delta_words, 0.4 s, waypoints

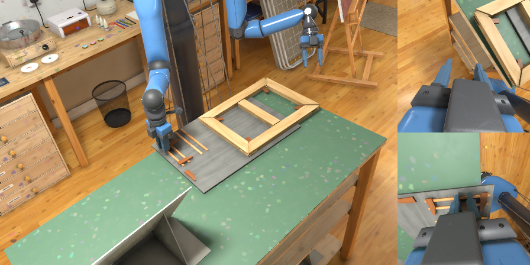R -245 983 1072, 0 100 0, -67 0 74, 17. L 403 933 1475, 0 79 -61, -100 0 0, 55. Base. Camera 1028, -7 65 75, 99 11 0

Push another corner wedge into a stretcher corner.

R right 89 up 12 away 42 tipnear 1 ccw 36 close 10 L right 0 B500500500
